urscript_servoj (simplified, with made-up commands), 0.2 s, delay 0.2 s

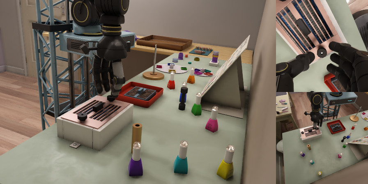R joints -3 30 -50 130 41 36 130, 437 -305 115, 1 0 -100, -89 45 -1, 36, tips 0 -29 176, 30 24 177, 0 30 178, -30 24 177. Torso joints 484. Camera 921 -913 407, -49 79 -36, 84 54 6
servoj([-0.0529, 0.5257, -0.8643, 2.2644, 0.7103, 0.6331, 2.2686])
rq_move(195)
set_thumb([0.000, -0.029, 0.176])
set_index([0.030, 0.024, 0.177])
set_middle([0.000, 0.030, 0.178])
set_ring([-0.030, 0.024, 0.177])
set_torso([0.484])

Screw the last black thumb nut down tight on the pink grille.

servoj([-0.1358, 0.3154, -0.9235, 2.2419, 0.3823, 0.7335, 1.9999])
rq_move(155)
set_thumb([0.000, -0.043, 0.176])
set_index([0.030, 0.041, 0.178])
set_middle([0.000, 0.043, 0.178])
set_ring([-0.030, 0.040, 0.178])
